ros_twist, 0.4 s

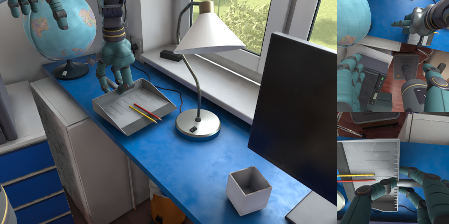R 728 126 73, 0 1 -100, 11 99 1, 131, tips 0 2 219, 37 29 232, 0 162 208, -37 29 232. L 559 284 400, 0 0 -100, 0 -100 0, 202, tips 0 120 232, 37 -117 234, 0 -117 234, -37 -117 234. Camera 73 -682 706, 62 52 -59, 64 -77 0

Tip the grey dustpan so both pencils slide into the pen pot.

right_twist: {linear: {x: -0.007, y: -0.007, z: 0.042}, angular: {x: -0.02, y: -0.01, z: 0.00}}
right_gripper: {position: 0.117}
right_thumb: {thumb_x: 0.000, thumb_y: 0.000, thumb_z: 0.000}
right_index: {index_x: 0.000, index_y: 0.000, index_z: 0.000}
right_middle: {middle_x: 0.000, middle_y: 0.000, middle_z: 0.000}
right_ring: {ring_x: 0.000, ring_y: 0.000, ring_z: 0.000}
left_twist: {linear: {x: 0.000, y: 0.000, z: 0.000}, angular: {x: 0.00, y: 0.00, z: 0.00}}
left_gripper: {position: 0.202}
left_thumb: {thumb_x: 0.000, thumb_y: 0.000, thumb_z: 0.000}
left_index: {index_x: 0.000, index_y: 0.000, index_z: 0.000}
left_middle: {middle_x: 0.000, middle_y: 0.000, middle_z: 0.000}
left_ring: {ring_x: 0.000, ring_y: 0.000, ring_z: 0.000}
